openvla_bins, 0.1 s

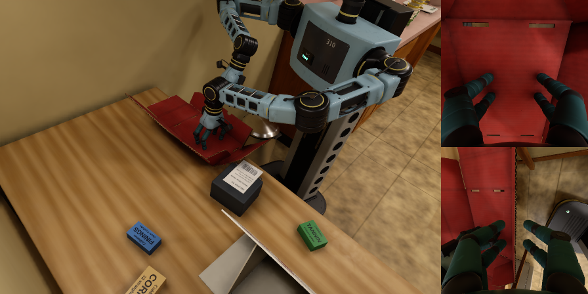R 9 -185 1146, -37 82 44, 61 -14 78, 28, tips 19 -22 131, 19 22 131, -19 22 131, -19 -22 131. L -40 -29 1089, -12 71 70, -71 43 -55, 67, tips 19 43 131, 19 -41 130, -19 -41 131, -19 42 131. Base. Camera 1541, 11 -71 -70

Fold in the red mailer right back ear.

115 121 125 132 120 118 63 128 128 128 128 128 128 128 128 128 128 128 128 128 128 128 128 128 128 157 128 128 128 128 127 128 128 128 128 128 128 128 128 128 128
